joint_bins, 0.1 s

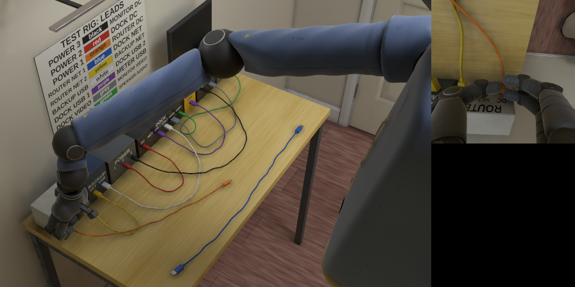R joints 73 -2 -105 55 -59 -19 55, 901 167 43, 26 2 -97, -2 100 1, 1, tips 0 -14 159, 15 8 160, -15 12 162. Torso joints 922. Base. Camera -13 810 1370, 39 -61 -69, -84 -55 0

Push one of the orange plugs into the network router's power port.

128 127 128 127 128 129 127 0 128 128 128 128 128 128 128 128 128 128 128 128 128
